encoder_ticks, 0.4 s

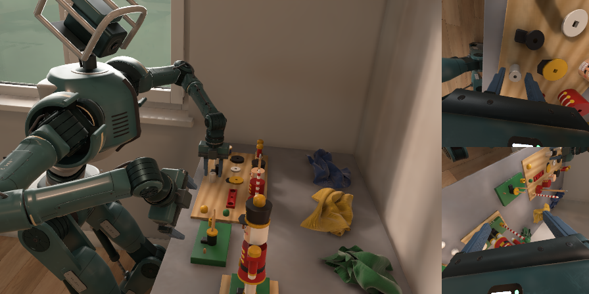R joints 130 100 -124 126 -63 65 -145, 356 -284 978, 26 63 -73, 10 73 67, 110. L joints 82 67 -108 121 74 -70 -33, 355 284 778, 0 0 -100, 100 0 0, 42. Torso joints 344. Base. Camera 500 -1062 1501, -8 91 -41, 99 11 5
3523,3181,642,3480,1332,2788,399,110,2981,2815,819,3421,2886,1253,1669,42,344,0,0,2048

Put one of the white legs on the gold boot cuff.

3525,3181,645,3480,1334,2792,401,110,3001,2805,778,3413,2881,1278,1676,42,341,0,0,2048
